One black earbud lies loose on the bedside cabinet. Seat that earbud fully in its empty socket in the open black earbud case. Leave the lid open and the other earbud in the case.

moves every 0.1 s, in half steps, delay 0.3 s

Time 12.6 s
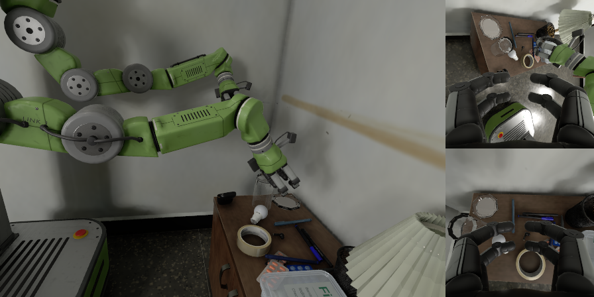C519 R549573386556581517528500404015t518484631i518515630m482515630r482485630e441532350 L515539439530578445496443418029t518523631i518478631m482478631r482522631e426511448

R498538499e502538501 L497538498e502538501
R498538499e502536501 L497538500e503538502
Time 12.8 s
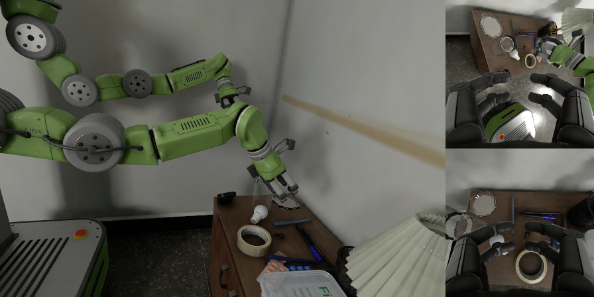C519 R549577386556581517528500404015t518484631i518515630m482515630r482485630e441537350 L515543439530578445496443418029t518523631i518478631m482478631r482522631e426515448

R498534499e503534502 L497532500e503536502
R498532499e503534502 L498532499e504534501
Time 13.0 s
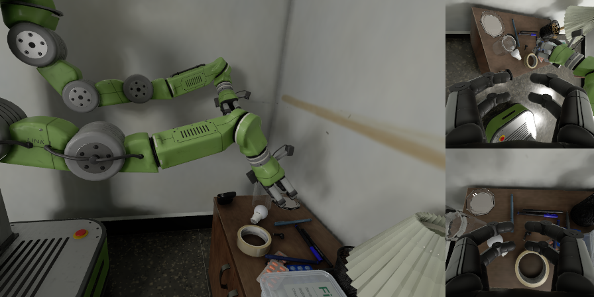C519 R549581386556581517528500404015t518484631i518515630m482515630r482485630e441541350 L515547439530578445496443418029t518523631i518478631m482478631r482522631e426519448

R498526499e504534501 L498528499e504530501
R498520499e504530501 L498522499e506526502
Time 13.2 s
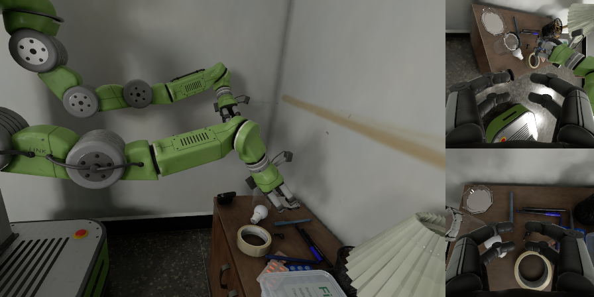C519 R549586386556581517528500404015t518484631i518515630m482515630r482485630e441545350 L515551439530578445496443418029t518523631i518478631m482478631r482522631e426523448

R500512500e503518502 L498512499e504516501
R500504500 Le504506501
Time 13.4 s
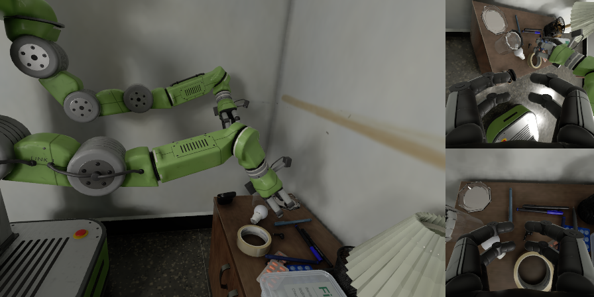C519 R549589386556581517528500404015t518484631i518515630m482515630r482485630e441549350 L515555439530578445496443418029t518523631i518478631m482478631r482522631e426527448

hold
hold
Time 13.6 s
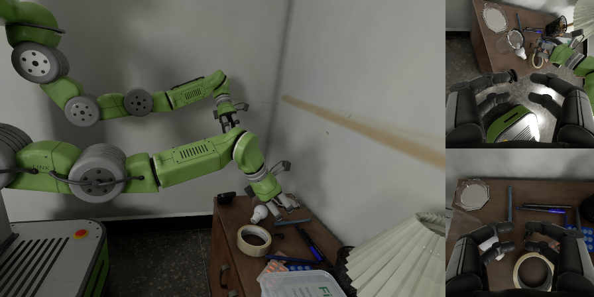C519 R549592386556581517528500404015t518484631i518515630m482515630r482485630e441552350 L515558439530578445496443418029t518523631i518478631m482478631r482522631e426530448

R497514500
R497528500
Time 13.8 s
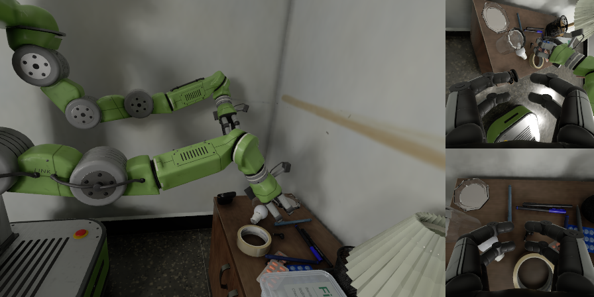C519 R549592386556581517528500404015t518484631i518515630m482515630r482485630e441553350 L515558439530578445496443418029t518523631i518478631m482478631r482522631e426531448

R497522500
R498504499500500500500
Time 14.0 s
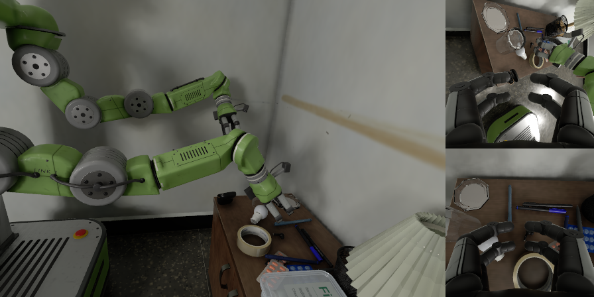C519 R549592386556581517528500404015t518484631i518515630m482515630r482485630e441553350 L515558439530578445496443418029t518523631i518478631m482478631r482522631e426531448

R498498499
hold
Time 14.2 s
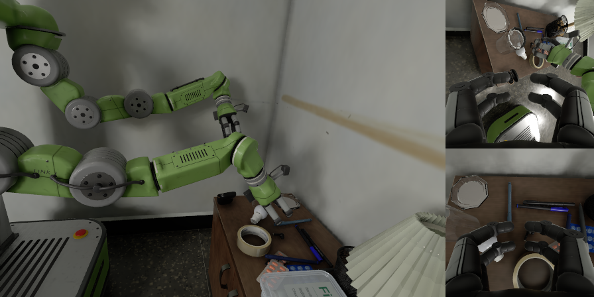C519 R549596387556581517528500404015t518484631i518515630m482515630r482485630e441554350 L515558439530578445496443418029t518523631i518478631m482478631r482522631e426531448

hold
hold
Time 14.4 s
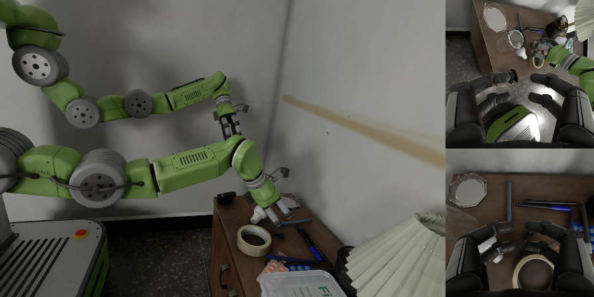C519 R549596387556581517528500404015t518484631i518515630m482515630r482485630e441554350 L515558439530578445496443418029t518523631i518478631m482478631r482522631e426531448

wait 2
L496498499
hold
L498498499
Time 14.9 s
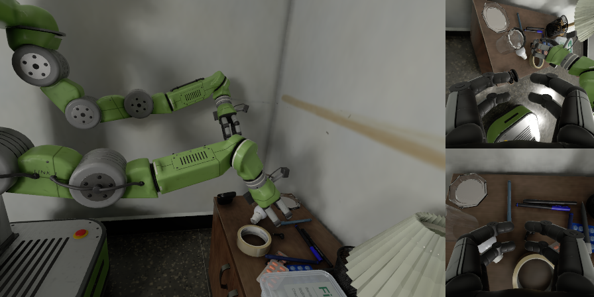C519 R549596387556581517528500404015t518484631i518515630m482515630r482485630e441554350 L515558439530578445496443418029t518523631i518478631m482478631r482522631e426531448

hold
R498500496
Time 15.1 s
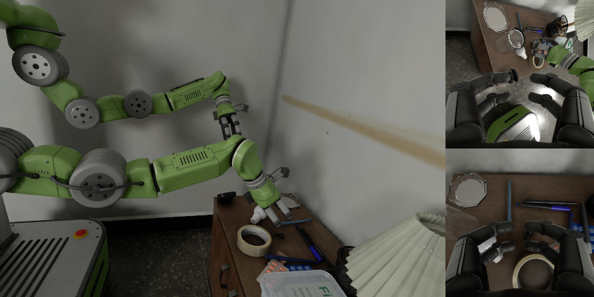C519 R549596387556581517528500404015t518484631i518515630m482515630r482485630e441554350 L514558439530578445496443418029t518523631i518478631m482478631r482522631e426531448

R496502485
R493502475
R496500482
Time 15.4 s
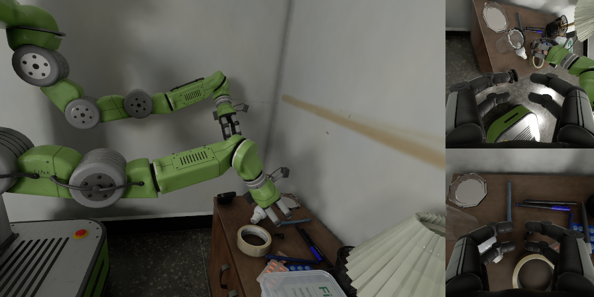C519 R549596386556581517528500404015t518484631i518515630m482515630r482485630e441554350 L514558438530578445496443418029t518523631i518478631m482478631r482522631e426531448

R498498493
R498500499
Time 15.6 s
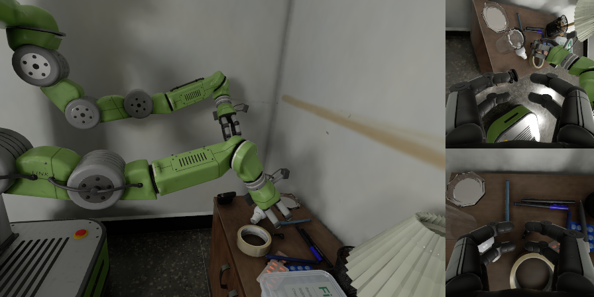C519 R548597384556581517528500404015t518484631i518515630m482515630r482485630e441555349 L514558438530578445496443418029t518523631i518478631m482478631r482522631e426531448

hold
hold
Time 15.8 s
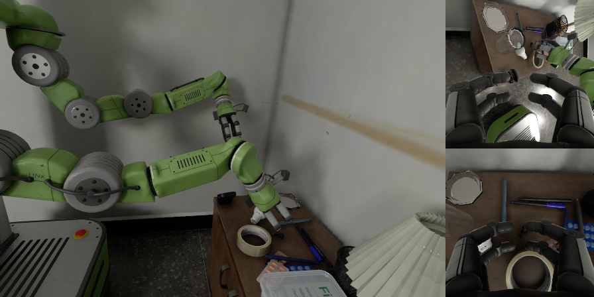C519 R548597383556581517528500404015t518484631i518515630m482515630r482485630e440556348 L514558438530578445496443418029t518523631i518478631m482478631r482522631e426531448

R504514501
R510530503
R515538503
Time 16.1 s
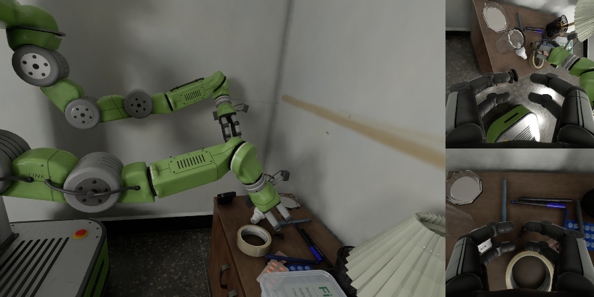C519 R548597383556581517528500404015t518484631i518515630m482515630r482485630e440556348 L514558438530578445496443418029t518523631i518478631m482478631r482522631e426531448

R513538502
R507532500
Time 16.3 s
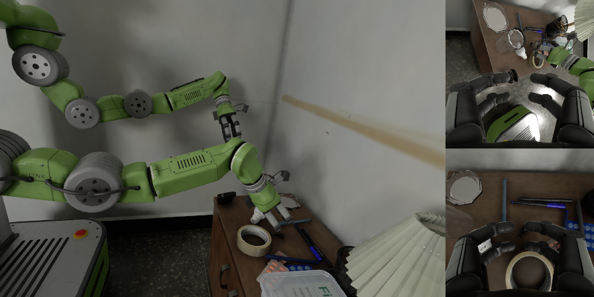C519 R548598383556581517528500404015t518484631i518515630m482515630r482485630e440556348 L514558438530578445496443418029t518523631i518478631m482478631r482522631e426531448

R502522501
R500514500
